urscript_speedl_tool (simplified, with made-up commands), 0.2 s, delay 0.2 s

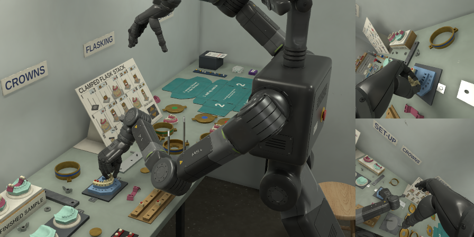R -93 434 1430, 0 100 0, -90 0 45, 96, tips 15 -12 123, 21 106 124, 4 106 125, -13 107 122, -28 104 102. L -233 894 1410, 2 100 -7, 91 2 42, 3, tips 16 -33 124, 16 -58 125, 6 -45 63, -10 -42 56, -22 -42 51. Base. Camera 944, 0 43 90, 100 0 0

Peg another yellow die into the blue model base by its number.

right: speedl(in_tool([0.000, 0.000, 0.000, 0.00, 0.00, 0.00]), a=5)
right: rq_move(0)
right: set_thumb([0.000, 0.000, 0.000])
right: set_index([0.000, 0.000, 0.000])
right: set_middle([0.000, 0.000, 0.000])
right: set_ring([0.000, 0.000, 0.000])
right: set_little([0.000, 0.000, 0.000])
left: speedl(in_tool([-0.004, -0.001, 0.013, 0.00, 0.07, 0.00]), a=5)
left: rq_move(255)
left: set_thumb([0.000, 0.000, 0.000])
left: set_index([0.000, 0.000, 0.000])
left: set_middle([0.000, 0.000, 0.000])
left: set_ring([0.000, 0.000, 0.000])
left: set_little([0.000, 0.000, 0.000])
set_base([0.000, 0.000, 0.00])
